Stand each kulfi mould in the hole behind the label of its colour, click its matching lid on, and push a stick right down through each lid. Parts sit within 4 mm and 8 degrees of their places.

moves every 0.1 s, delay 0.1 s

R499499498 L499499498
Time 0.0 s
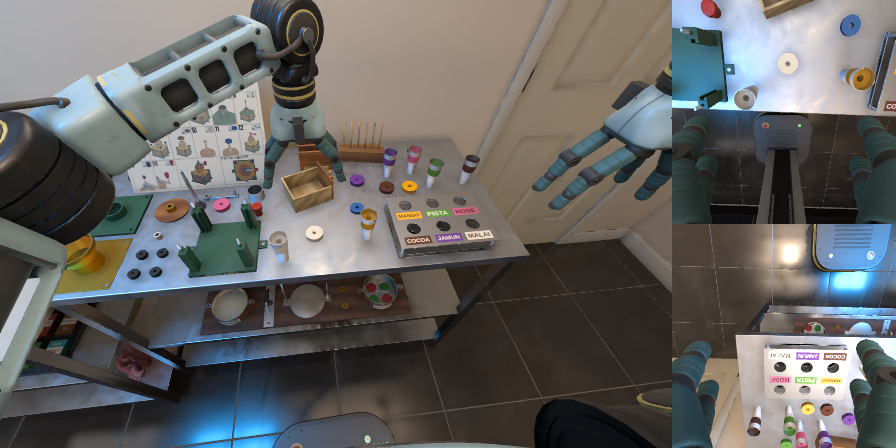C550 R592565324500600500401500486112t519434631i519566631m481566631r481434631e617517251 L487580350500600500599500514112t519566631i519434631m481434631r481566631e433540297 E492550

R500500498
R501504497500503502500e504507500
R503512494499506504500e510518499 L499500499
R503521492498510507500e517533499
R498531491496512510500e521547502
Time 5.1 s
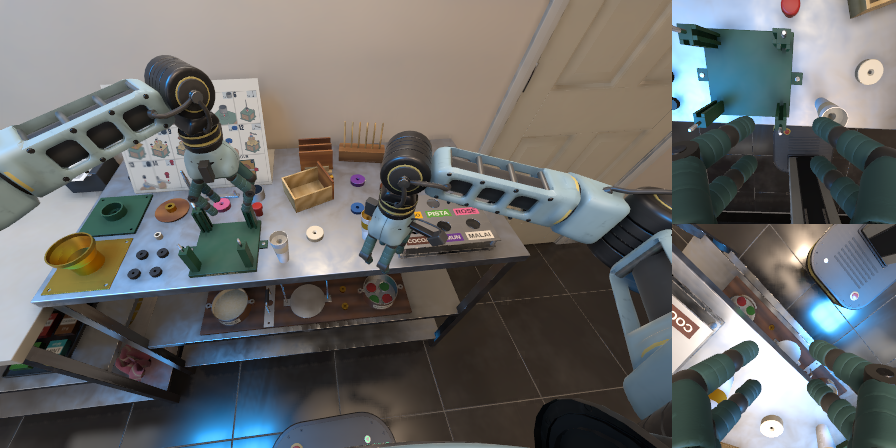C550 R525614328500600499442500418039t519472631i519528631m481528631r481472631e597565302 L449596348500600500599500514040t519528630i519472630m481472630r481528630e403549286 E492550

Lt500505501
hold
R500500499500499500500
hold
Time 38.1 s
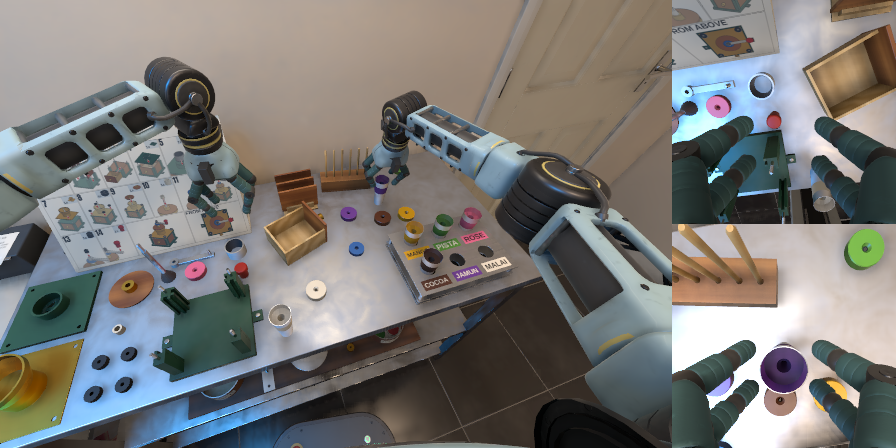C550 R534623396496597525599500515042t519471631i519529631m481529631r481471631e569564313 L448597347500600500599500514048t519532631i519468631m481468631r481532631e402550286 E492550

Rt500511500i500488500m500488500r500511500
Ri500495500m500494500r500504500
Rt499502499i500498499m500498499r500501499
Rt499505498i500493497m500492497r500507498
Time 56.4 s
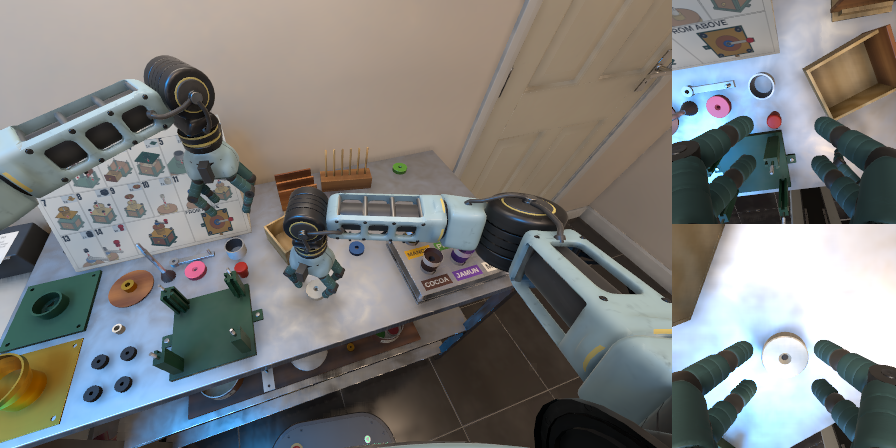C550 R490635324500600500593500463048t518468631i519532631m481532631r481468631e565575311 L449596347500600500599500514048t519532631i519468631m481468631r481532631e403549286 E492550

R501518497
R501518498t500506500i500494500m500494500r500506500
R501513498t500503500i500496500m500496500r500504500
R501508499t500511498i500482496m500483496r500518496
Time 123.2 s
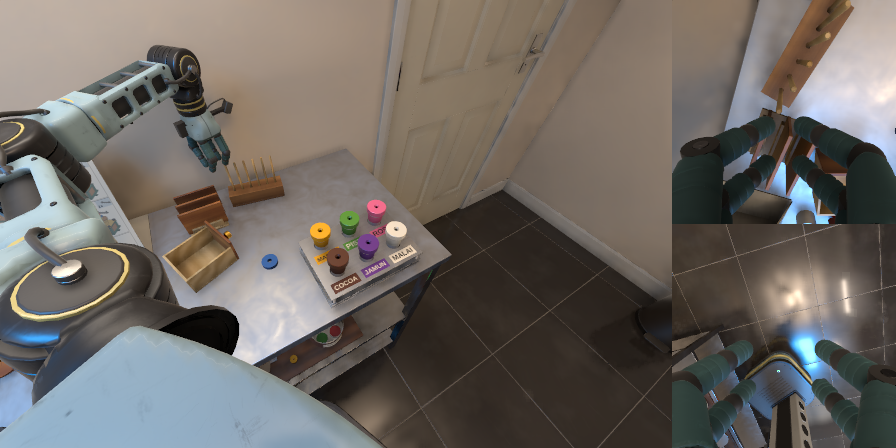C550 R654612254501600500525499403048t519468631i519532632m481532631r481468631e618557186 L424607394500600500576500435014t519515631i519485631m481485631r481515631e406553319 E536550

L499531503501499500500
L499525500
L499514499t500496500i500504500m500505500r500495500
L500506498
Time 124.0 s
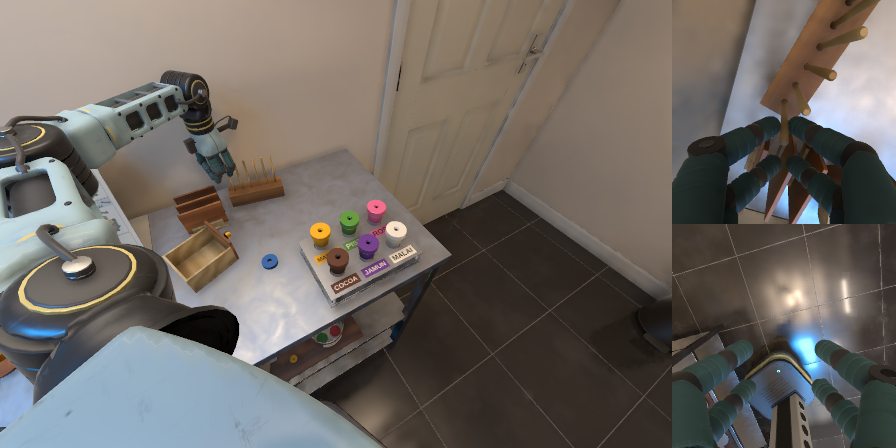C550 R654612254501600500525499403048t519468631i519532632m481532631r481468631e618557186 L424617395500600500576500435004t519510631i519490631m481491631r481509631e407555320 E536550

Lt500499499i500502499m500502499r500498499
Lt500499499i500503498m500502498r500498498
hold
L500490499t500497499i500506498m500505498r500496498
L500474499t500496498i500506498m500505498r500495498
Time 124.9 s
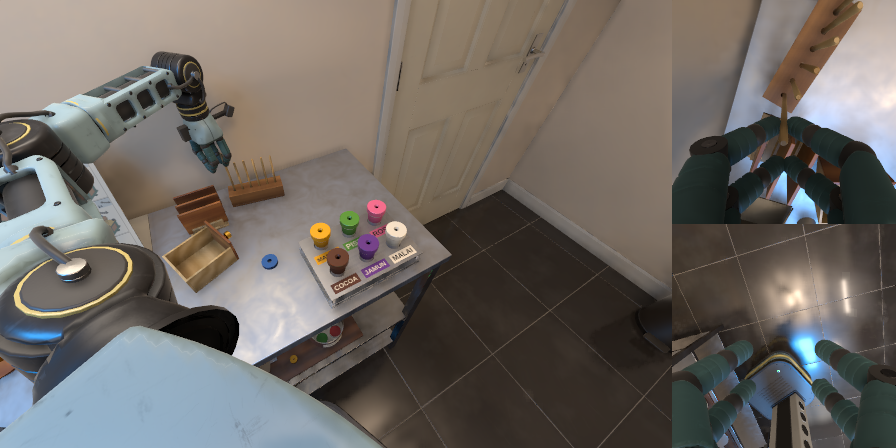C550 R654612254501600500525499403048t519468631i519532632m481532631r481468631e618557186 L425607394500600501576500435002t519509630i519491631m481494630r481507630e406553319 E536550

L543481460
L553489459
L560492464
L564492471
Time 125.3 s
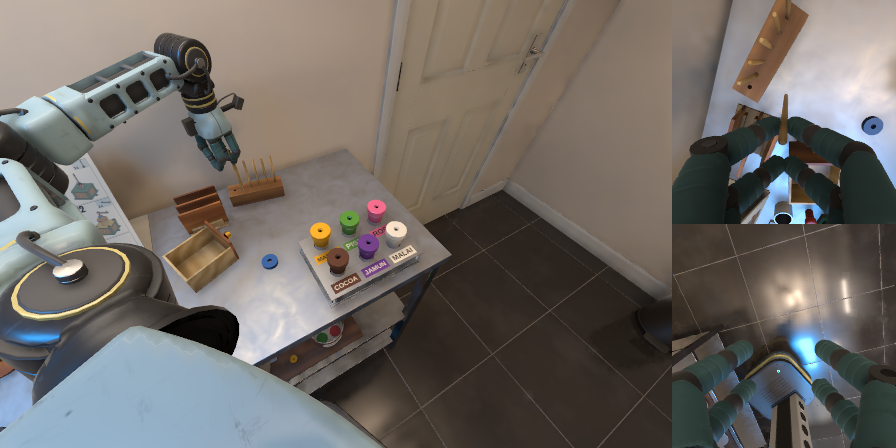C550 R654612254501600500525499403048t519468631i519532632m481532631r481468631e618557187 L437599383499600502576502435002t519509630i519491631m481494630r481507630e402551315 E536550

L566489477
L567486479
L566484478
L565484475
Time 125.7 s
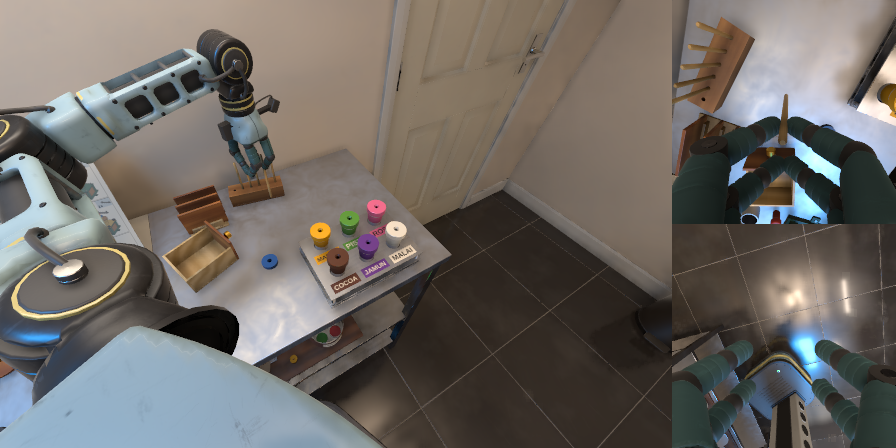C550 R654612254501600500525499403048t519468631i519532632m481532631r481468631e618557186 L459595374499600501576501435002t519509630i519491631m481494630r481507630e406552320 E536550

L564486473e532502527
L564488471e535501527
L564490472e540500526
L564492472e546501526
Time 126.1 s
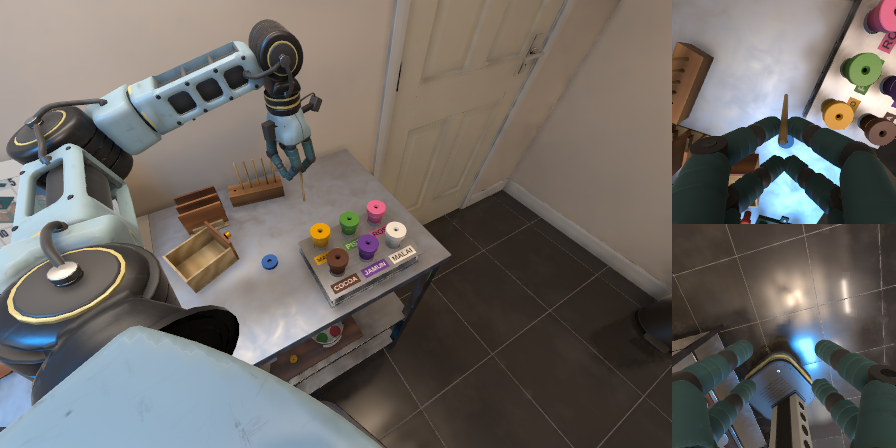C550 R654613254501600500525499403048t519468631i519532632m481532631r481468631e618557186 L481591366499600501576501435002t519509630i519491631m481494630r481507630e417554329 E536550

L564491474
L565490476
Re500501501 L565486478e557492518
L564484478e557481513
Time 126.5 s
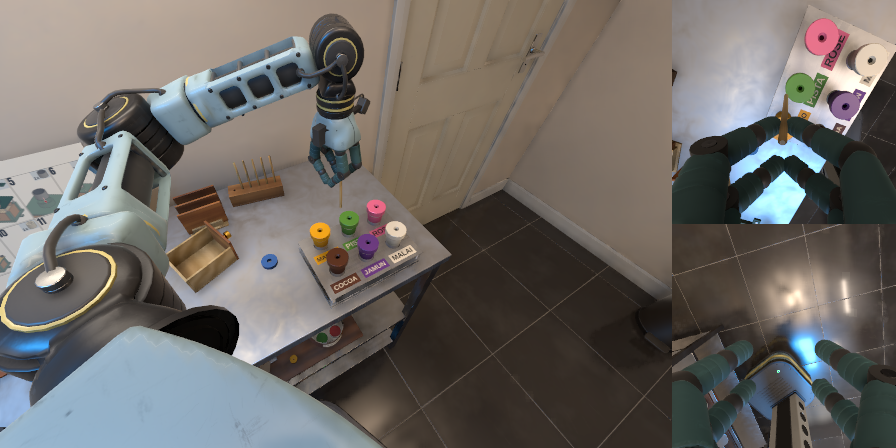C550 R654612254501600500525499403048t519468631i519532632m481532631r481468631e618557186 L503587357499600501576501435002t519509630i519491631m481494630r481507630e433554337 E536550

L561486477e554476508
L556493477e551483504
L544506480e539493501
Re501500502 L528519486e525504501
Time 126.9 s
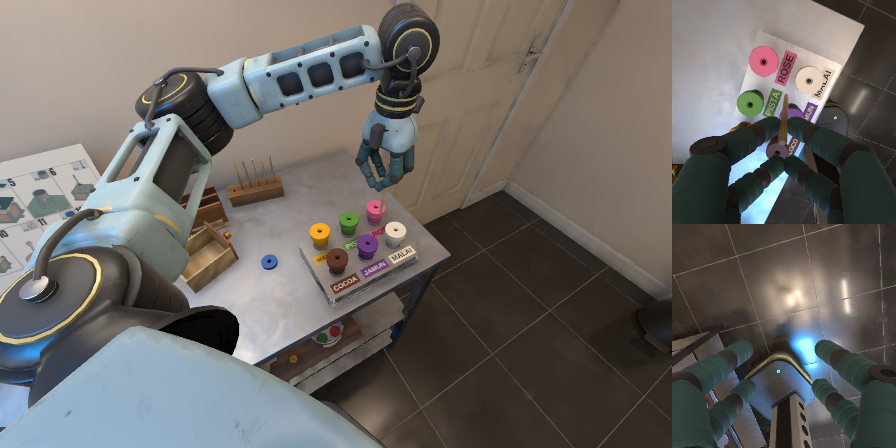C550 R654613254501600500525499403048t519468631i519532632m481532631r481468631e617557186 L525583349499600500576501435002t519509630i519491631m481494630r481507630e451548341 E536550

L513522493
L504515498
L499507499
Lt500497499i500507497
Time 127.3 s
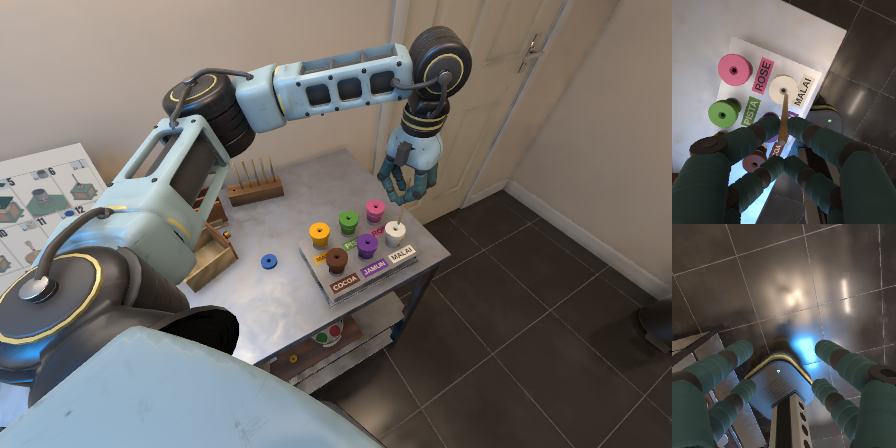C550 R654612254501600500525499403048t519468631i519532632m481532631r481468631e617557186 L533589346499600500576501435002t519509630i519491631m481494630r481507630e458549341 E536550

hold
hold
hold
hold
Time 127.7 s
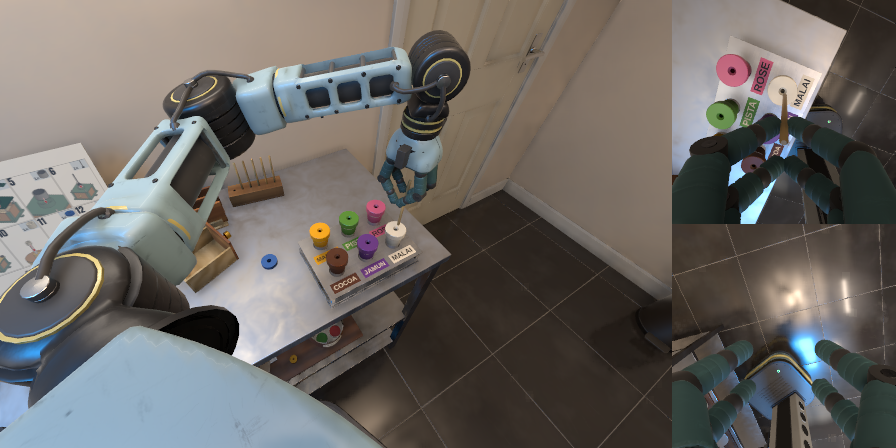C550 R654612254501600500525500403048t519468631i519532632m481532631r481468631e617557186 L533589346500600501576501435002t519509631i519491631m481494630r481507630e457549341 E536550

L498500500
L497500501
hold
hold
hold
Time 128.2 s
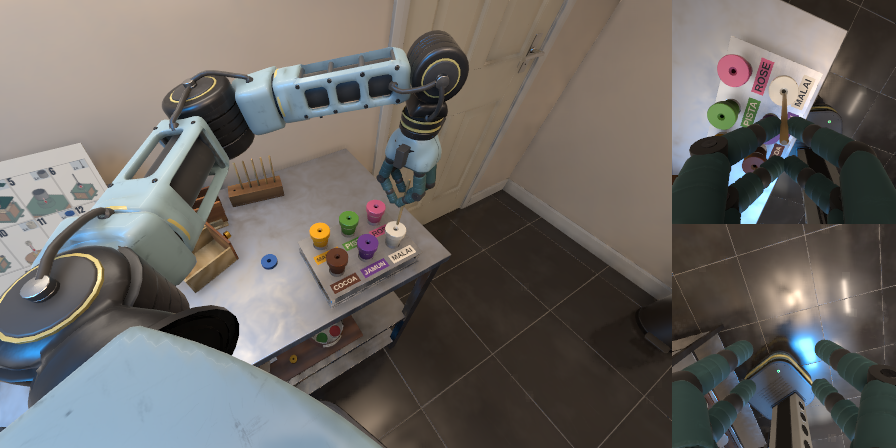C550 R654612254501600500525500403048t519468631i519532632m481532631r481468631e617557186 L532589346500600500576500435002t519509631i519491631m481494630r481507630e457549341 E536550

hold
L498509500
L498519500501500500500
L498529500
L498534500
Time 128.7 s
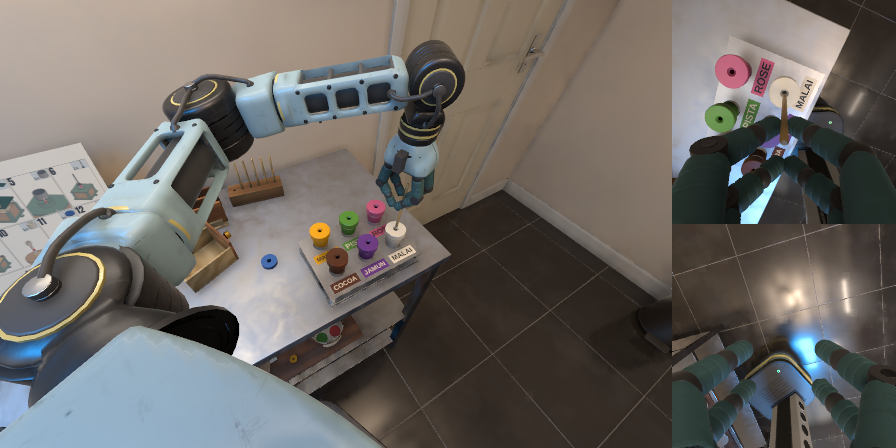C550 R654612254501600500525500403048t519468631i519532632m481532631r481468631e617557186 L532593346500600501576501435002t519509631i519491631m481494630r481507630e457550341 E536550

L498536500
L499536500
L499534499
L499530500t500497499i500505498m500504498r500496498
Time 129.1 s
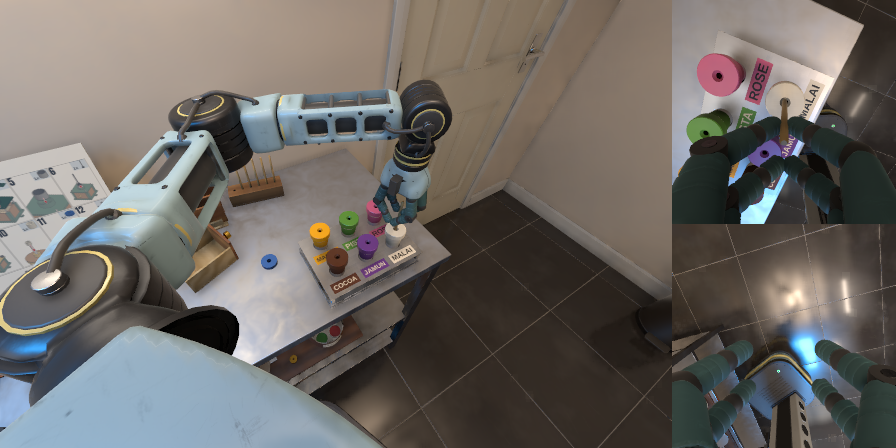C550 R654612254501600500525500403048t519468631i519532632m481532631r481468631e617557186 L532606346499600501576501435002t519509631i519491631m481494630r481507630e456555341 E536550

L499521499t500499500i500502500m500501500r500499500
Lt500501500i500499500m500499500r500501500
L498504499t500503500i500497500m500497500r500503500
Lt500505500i500495500m500495500r500505500
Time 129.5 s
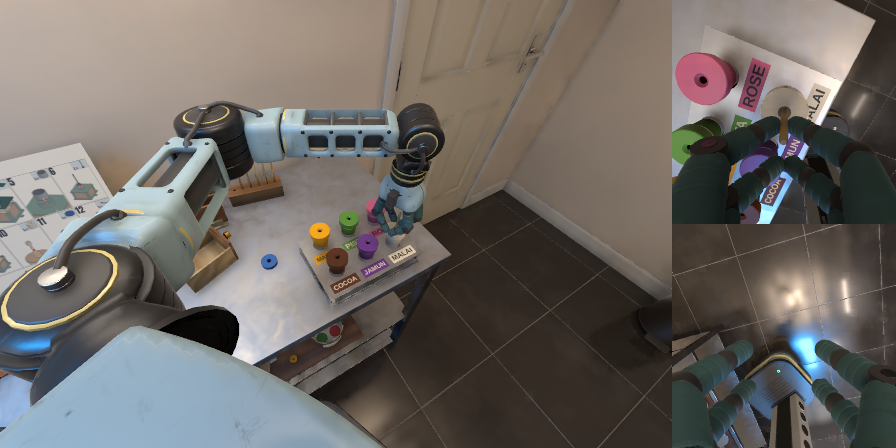C550 R654612254501600500525500403048t519468631i519532632m481532631r481468631e617557186 L532612346500600501576501435004t519510631i519490631m481493631r481508631e456558341 E536550

hold
L499499500m500495500r500505500
Lm500496500
hold
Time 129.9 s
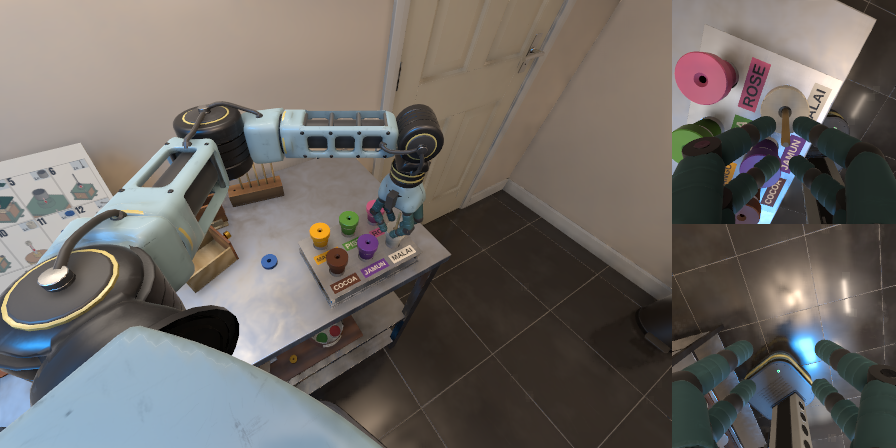C550 R654612254501600500525500403048t519468631i519532632m481532631r481468631e617557186 L532613346500600501576501435013t519515631i519486631m481488631r481513631e456558341 E536550

Lm500498500r500502500
Lr500501501
L498498500
L498486500
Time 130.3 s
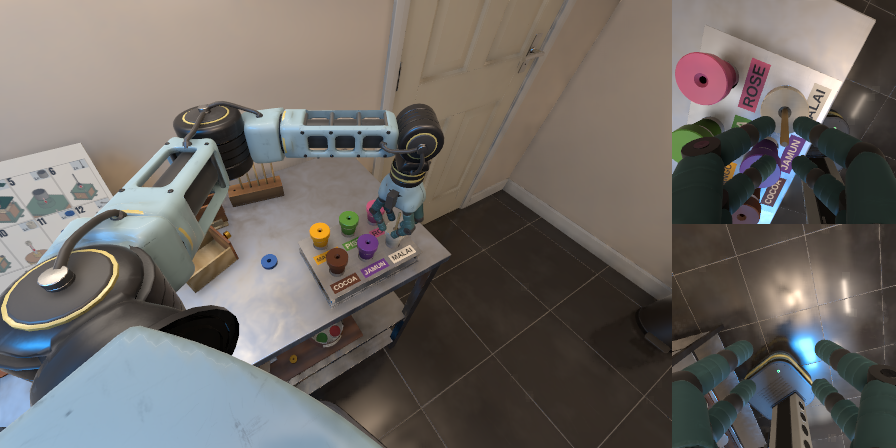C550 R654612254501600500525500403048t519468631i519532632m481532631r481468631e617557186 L532613346500600501576501435013t519515631i519485631m481486631r481515631e456558341 E536550

L498472500
L495465503500496500500
L489468508500490500500
L477477518500480500500
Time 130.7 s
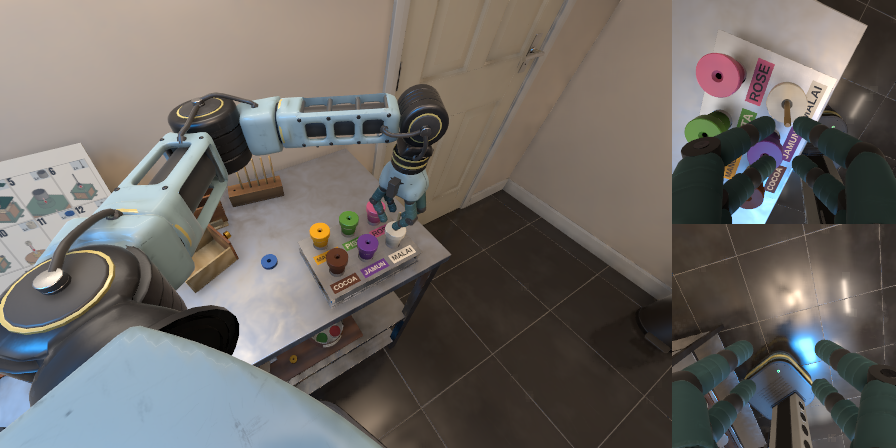C550 R654612254501600500525500403048t519468631i519532632m481532631r481468631e617557186 L532604347500600501578501437013t519515631i519485631m481486631r481515631e455556341 E536550

L466487527499472500500
L458494534499467500500
L455498536500465500500
L453500537500464500500
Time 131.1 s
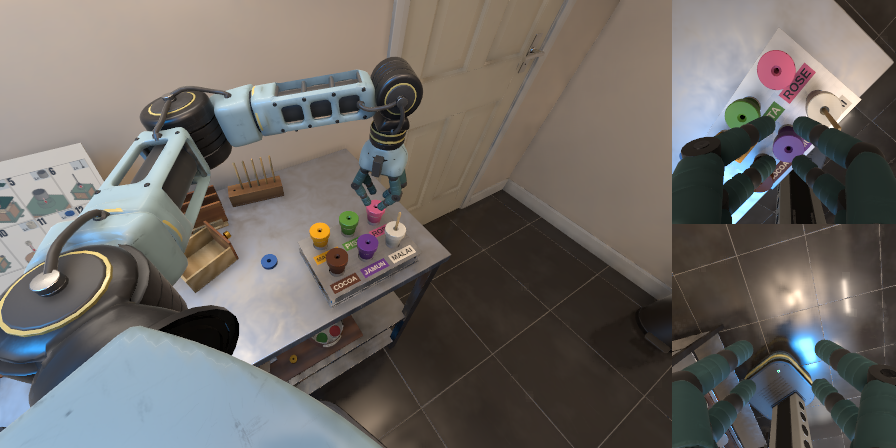C550 R654612254501600500525500403048t519468631i519532632m481532631r481468631e617557186 L521599356500600500594500465013t519515631i519485631m481486631r481515631e448554340 E536550

L454500537500464500500
L454500537500464500500
L454500537500464501500
L454501537500463501500
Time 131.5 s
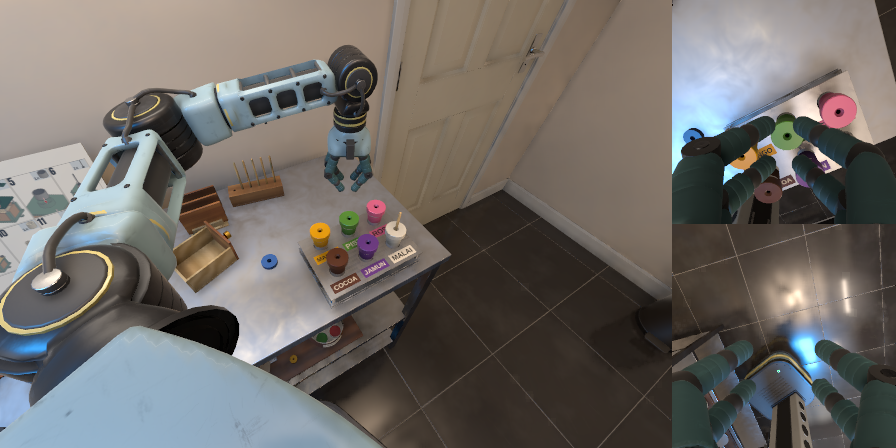C550 R654612254501600500525500403048t519468631i519532632m481532631r481468631e618557186 L506600369500600500600500507013t519515631i519485631m481486631r481515631e437554338 E536550

L454501537500464501500
L454500537501464500500e485497495
L454500536501464500500e487497495
L455499536501464500500e492497497
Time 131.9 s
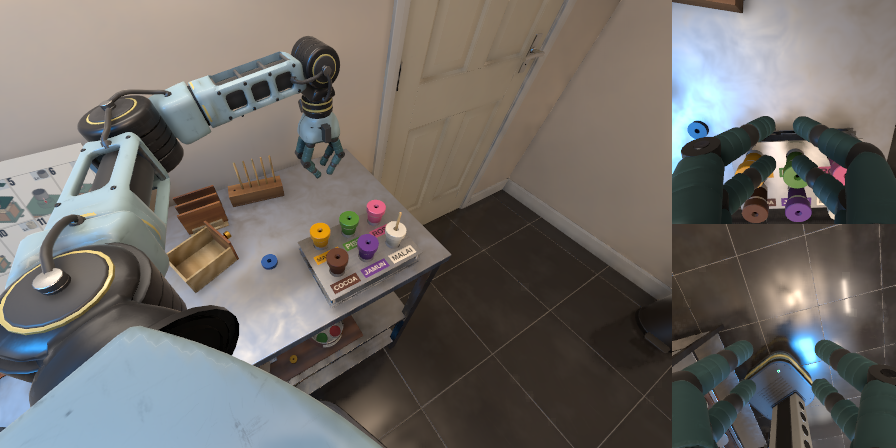C550 R654612254501600500525500403048t519468631i519532632m481532631r481468631e618557186 L490600382500600499588500548013t519515631i519485631m481486631r481515631e430554336 E536550

L455500536501464500500e495499498
L455500537501464500500e500499501
L454500537501464501500e504499502
L455501536501464501500e508499503
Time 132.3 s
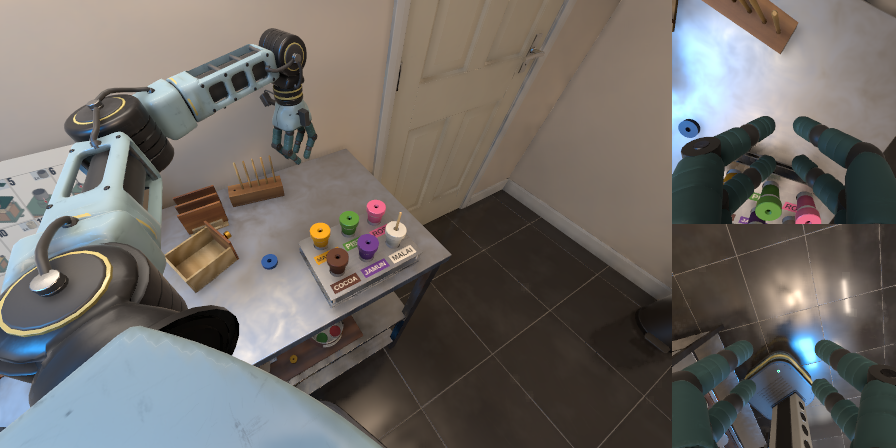C550 R654612254501600500525500403048t519468631i519532632m481532631r481468631e618557186 L475600395500600499559500581013t519515631i519485631m481486631r481515631e428553335 E536550

L458503534501466501500e512500505
L467510526501472500500e511502505
L478516517501480500500e509503505
L489514509501489501500
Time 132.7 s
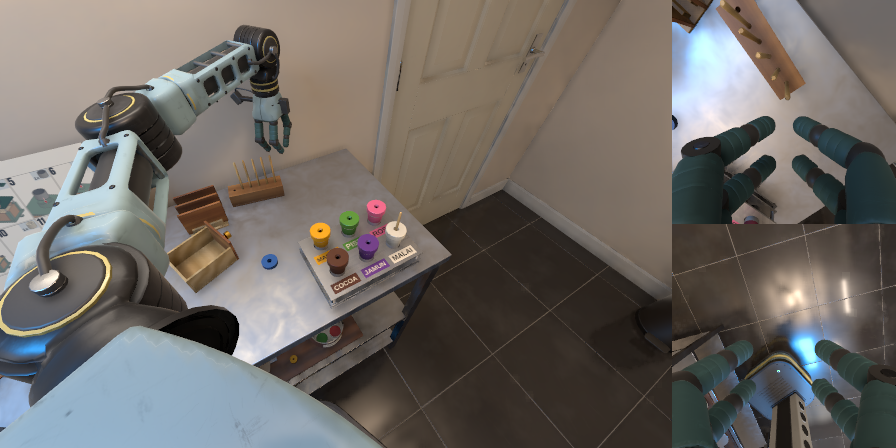C550 R654612254501600500525499403048t519468631i519532632m481532631r481468631e618557186 L462602406501600499525501597013t519515631i519485631m481486631r481515631e430553336 E536550

L496508503
hold
hold
hold
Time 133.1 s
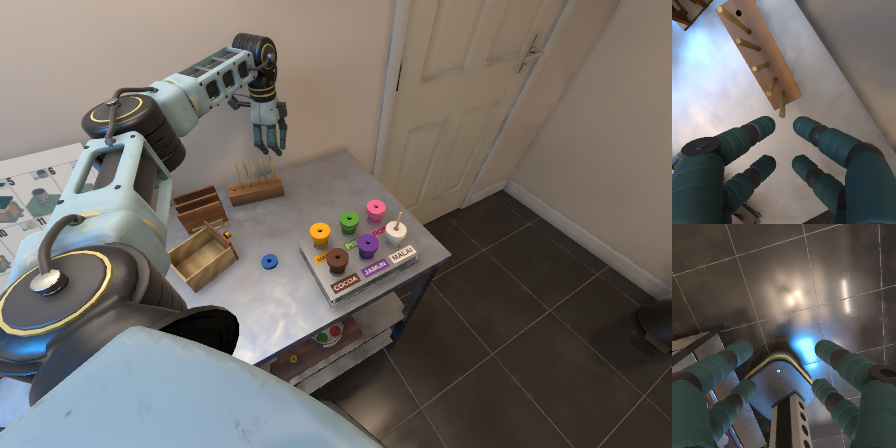C550 R654612254501600500525499403048t519468631i519532632m481532631r481468631e618557186 L460605408500600500518500598013t519515631i519485631m481486631r481515631e431554336 E536550

hold
hold
L501499498
hold
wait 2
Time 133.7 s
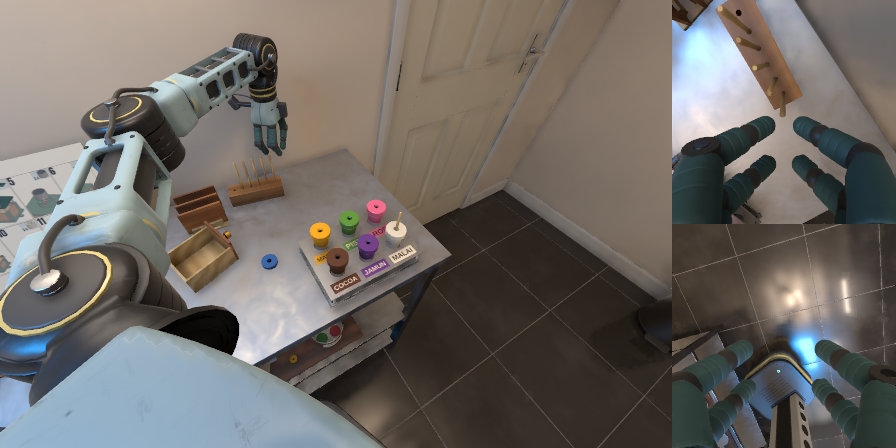C550 R654612254501600500525499403048t519468631i519532632m481532631r481468631e618557186 L460605407500600500519500598013t519515631i519485631m481486631r481515631e431554336 E536550

L499510498500499499500
L499521498
L499530498
L500530498
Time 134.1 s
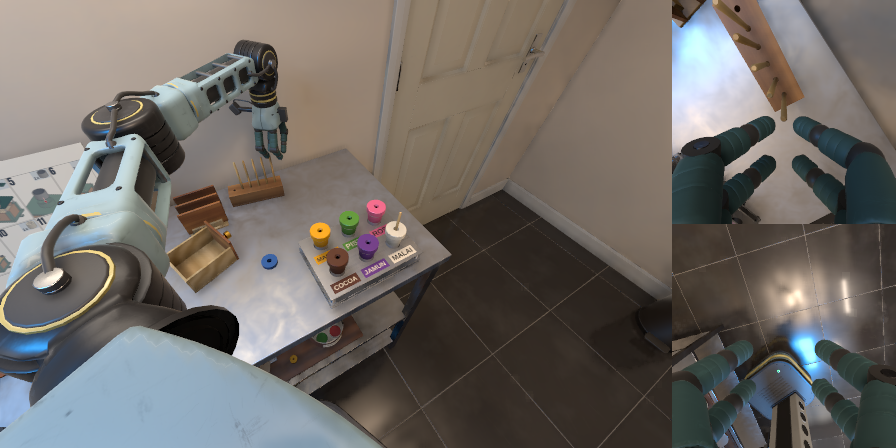C550 R654612254501600500525499403048t519468631i519532632m481532631r481468631e618557186 L460609407500600500518500598013t519515631i519485631m481486631r481515631e431555336 E536550

L500522498
L500513499t500495500i500505500m500504501r500494500
L499505499
L499502499t500495500i500505500m500504500
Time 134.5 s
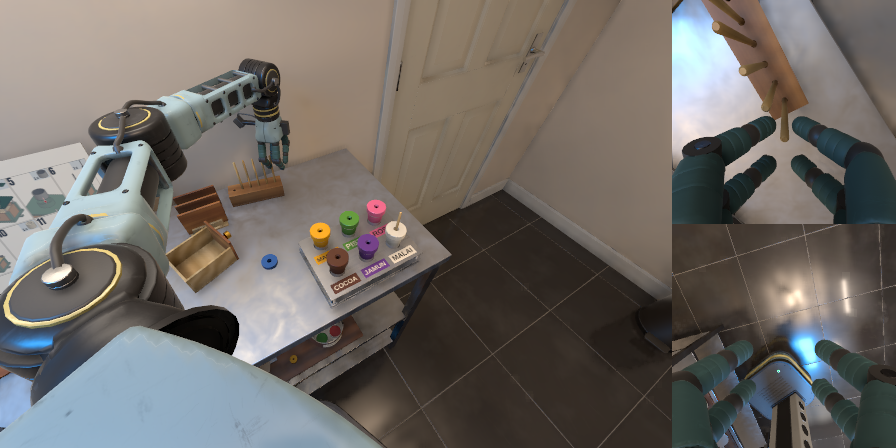C550 R654612254501600500525499403048t519468631i519532632m481532631r481468631e618557186 L460617407500600500518500598009t519513631i519487631m481487631r481513631e431557336 E536550

Lt500495500i500505500m500506500r500494500
Lt500495500i500505500m500506500r500494500
L500500499t500501500i500500499
Lt500498499i500504498m500502499r500497498
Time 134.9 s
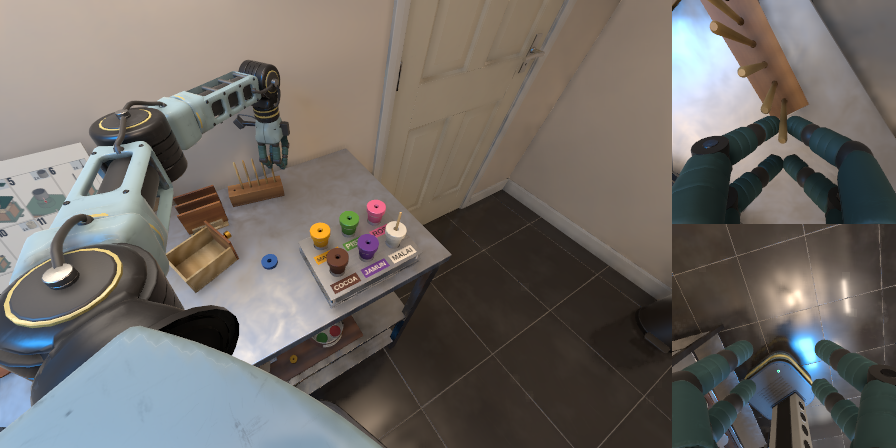C550 R654612254501600500525499403048t519468631i519532632m481532631r481468631e618557186 L460617407500600500518500598003t519508632i519490632m481492632r481507632e431558336 E536550

Li500505498m500502498r500497498
Lt500496499m500503498r500496498
L499491498t500494498i500508497m500506497r500494497
L499476498r500493497
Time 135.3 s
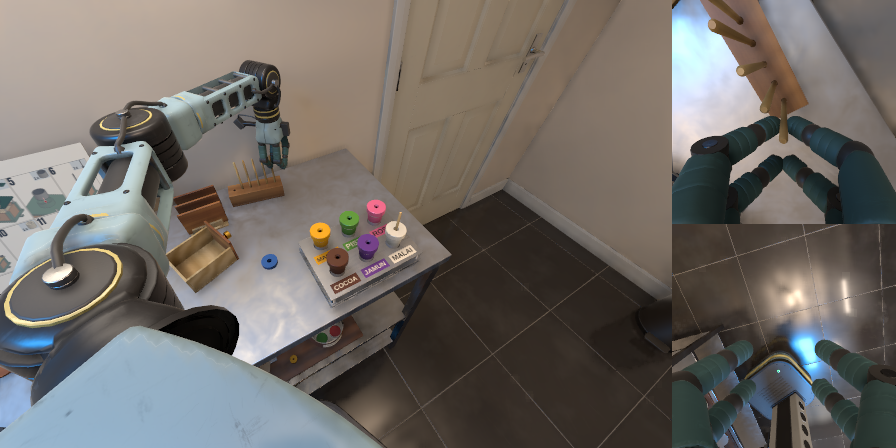C550 R654612254501600500525499403048t519468631i519532632m481532631r481468631e618557186 L460617407500600500518500598002t519509631i519490631m481492631r481506631e431558336 E536550

L502463496i500509497
L506455492
L515458482i500508497r500495498
L526464471r500494498
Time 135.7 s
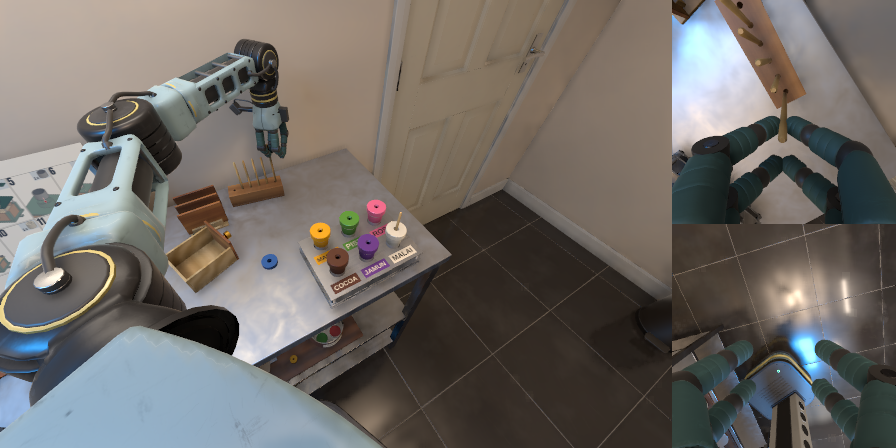C550 R654612254501600500525499403048t519468631i519532632m481532631r481468631e618557186 L461605406500600500518500598001t519508631i519491632m481493631r481505631e430555336 E536550

L535474461
L541481454r500494497
L544486451
L545488451
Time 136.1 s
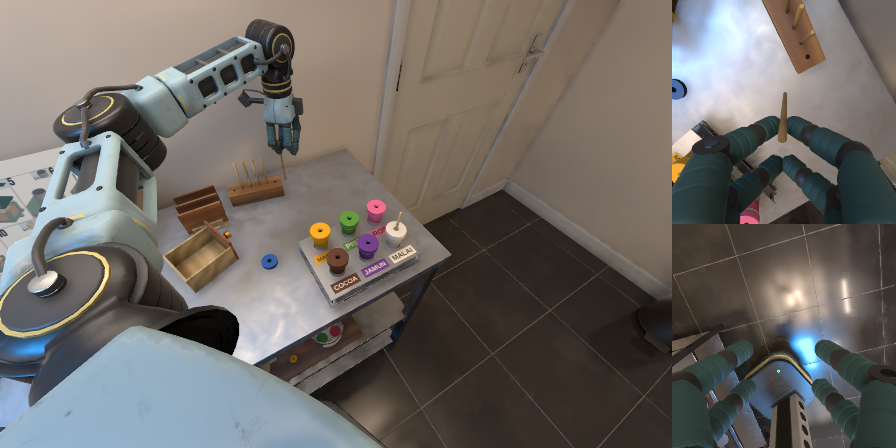C550 R654612254501600500525499403048t519468631i519532632m481532631r481468631e618557186 L473596393500600501518499598001t519508631i519491632m481493631r481505631e426552334 E536550

L545490451
L545490451
L545490450
L545490450e515495506
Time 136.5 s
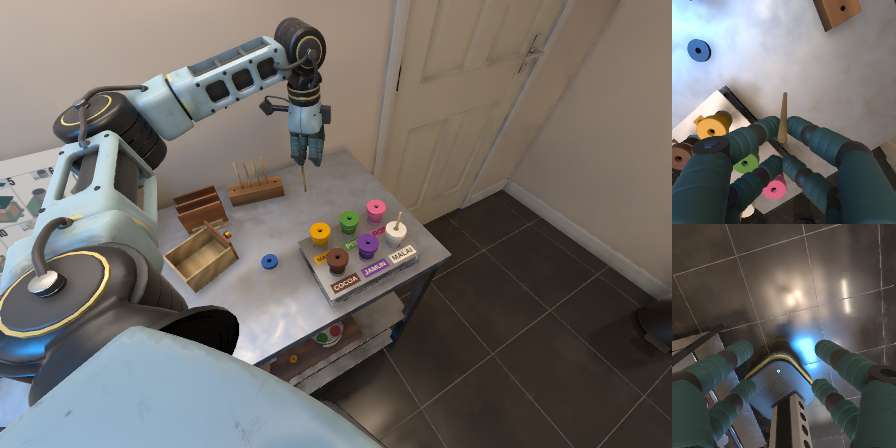C550 R654612254501600500525499403048t519468631i519532632m481532631r481468631e618557186 L489593377500600501518499598001t519508631i519491632m481493631r481505631e426552334 E536550

L545490450
L545490451
L545490451
L545490451
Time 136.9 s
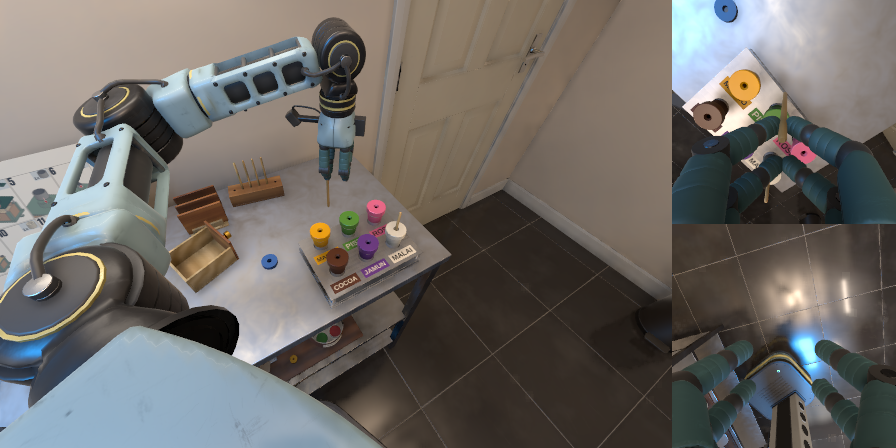C550 R654612254501600500525499403048t519468631i519532632m481532631r481468631e618557186 L504589361500600501518499598001t519508631i519491632m481493631r481505631e431551336 E536550

L544491452
L542492453
L535499461
L524508472
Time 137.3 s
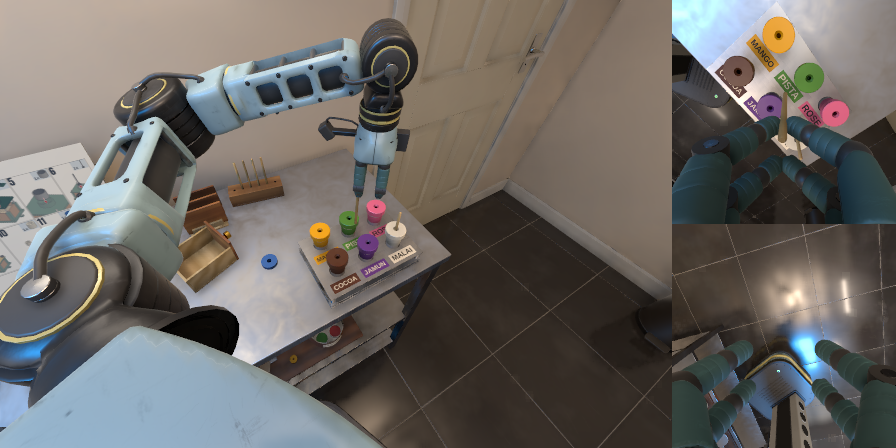C550 R654612254501600500525499403048t519468631i519532632m481532631r481468631e617557186 L519586345500600501518499598001t519508631i519491632m481493631r481505631e443549340 E536550

L512513484
L504510493t500496498i500507497m500504498r500496498
hold
hold
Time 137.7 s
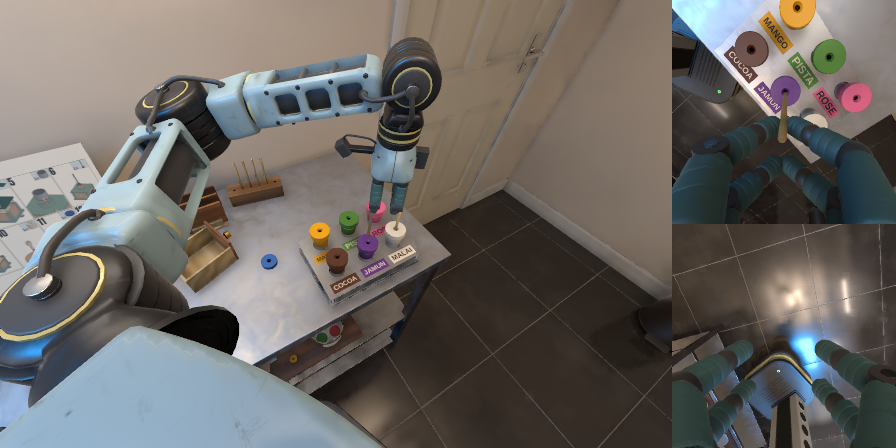C550 R654612254501600500525500403048t519468631i519532632m481532631r481468631e617557186 L523590339500600500518500598001t519508631i519491632m481493631r481505631e448550340 E536550

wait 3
L498500500
L498500501
hold
hold
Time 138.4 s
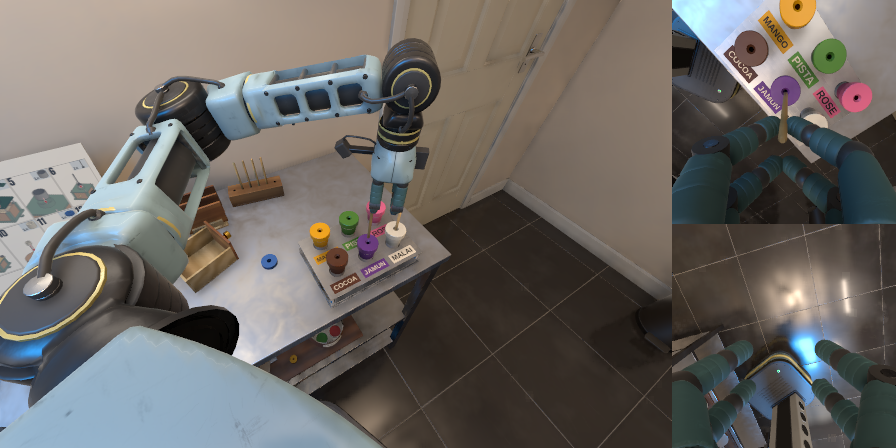C550 R654612254501600500525500403048t519468631i519532632m481532631r481468631e617557186 L523590339500600500518500598002t519508631i519491631m481493631r481505631e448550340 E536550

hold
L500509500499500500500
L500518501498500501500
L500528501
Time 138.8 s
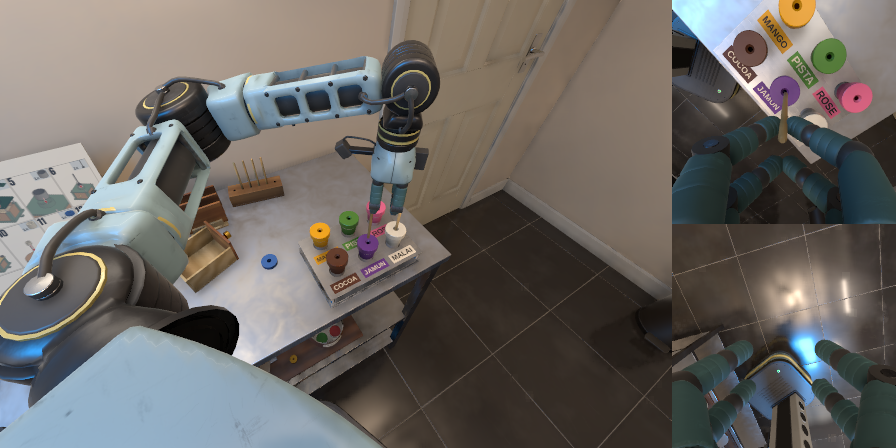C550 R654612254501600500525500403048t519468631i519532632m481532631r481468631e617557186 L524591340500600499518501598002t519508631i519491631m481493631r481505631e448551341 E536550

L499533500
L499536499499500500500e499509500
L499536499e498510499
Re500500501 L499534500
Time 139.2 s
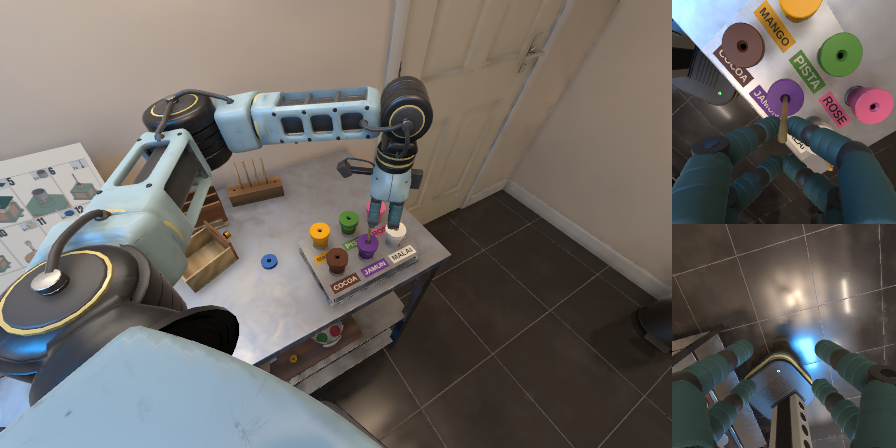C550 R654612254501600500525500403048t519468631i519532632m481532631r481468631e617557186 L524602340499600497518503598002t519508631i519491631m481493631r481505631e448554340 E536550

L498530500t500497499i500505498m500503499r500497499e498512499
L498522499t500499500i500502500m500501500r500499500e501507500
Lt500501500i500499500m500499500r500501500e500502500
L499503499t500503500i500497500m500497500r500503500
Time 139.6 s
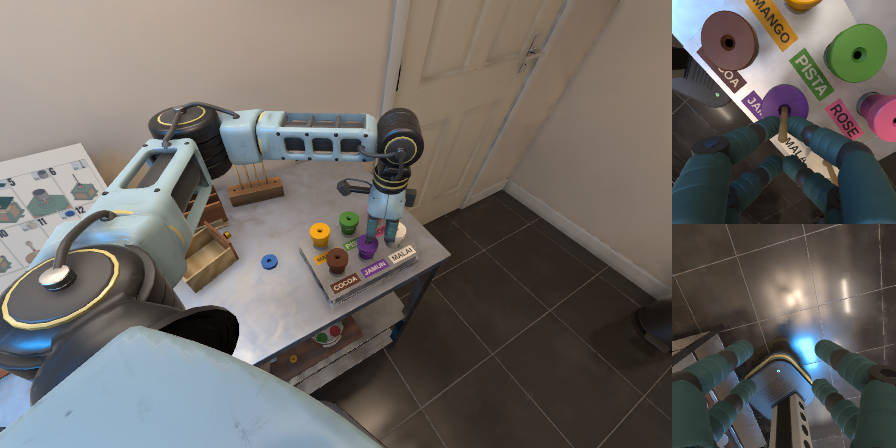C550 R654612254501600500525499403048t519468631i519532632m481532631r481468631e617557186 L524612340499600497518503598002t519509631i519490632m481492631r481506631e448558340 E536550

Lt500507500i500493500m500494500r500508500
Lt500506500i500494500m500494500r500508500
hold
Li500499499
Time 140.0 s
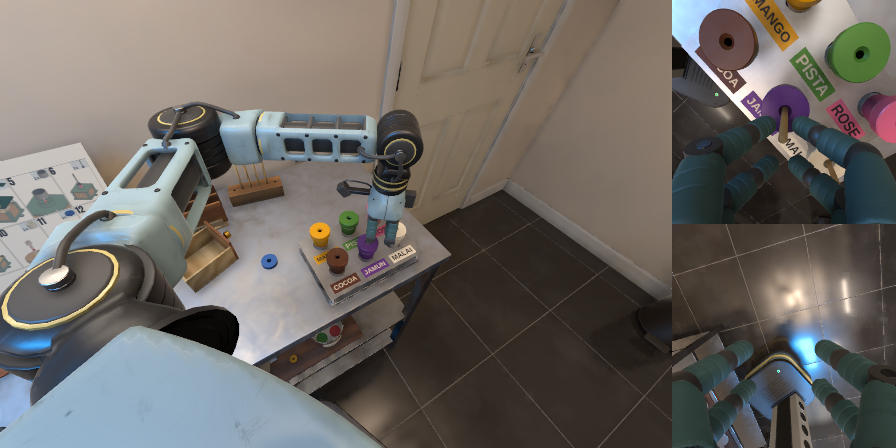C550 R654612254501600500525500403048t519468631i519532632m481532631r481468631e617557186 L524612340499600497518503598013t519514631i519485632m481487631r481513631e447558340 E536550

hold
Lm500499500
L499493500
L499479500
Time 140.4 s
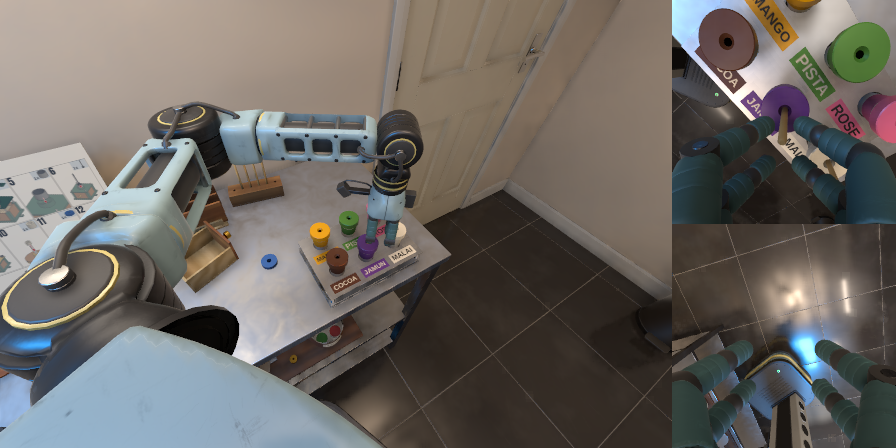C550 R654612254501600500525500403048t519468631i519532632m481532631r481468631e617557186 L524612340499600497518503598014t519515631i519485631m481485631r481515631e447558340 E536550

L497467502
L492465505
L483471513
L471482525
